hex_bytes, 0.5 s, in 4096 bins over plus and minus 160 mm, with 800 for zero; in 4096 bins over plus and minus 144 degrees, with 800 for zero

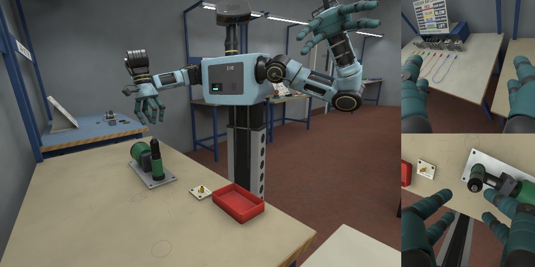R -193 142 725, 12 99 -8, -83 14 55, 39, tips 19 -28 131, 19 28 131, -19 27 131, -19 -28 131. L 307 -83 488, -40 34 -85, -81 30 51, 112, tips 19 66 131, 19 -66 131, -19 -66 131, -19 66 131. Base. Camera 399, -2 27 96, 100 6 0

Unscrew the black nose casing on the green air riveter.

8148128897AA80E87CA68800800800800800800800800800800800800800800800800800800000800800800800800800800800800800800800800800800
